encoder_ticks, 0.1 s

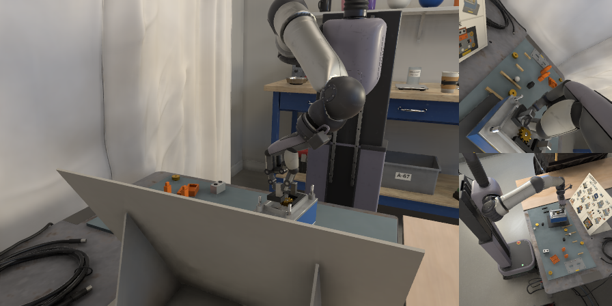R joints 108 -8 35 61 120 87 -31, 536 -40 891, 0 0 -100, -16 -99 0, 0, tips 13 31 104, 13 50 105, 6 37 56, -8 35 49. Torso joints 776. Base. Camera 1101 138 1146, -85 -43 -31, -45 89 0
3274,1956,2449,2740,3415,3044,1699,0,13,31,104,13,50,105,6,37,56,-8,35,49,776,0,0,2048

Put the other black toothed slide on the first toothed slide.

3266,1953,2447,2735,3412,3038,1702,0,13,36,103,14,44,104,6,37,57,-8,35,49,776,0,0,2048
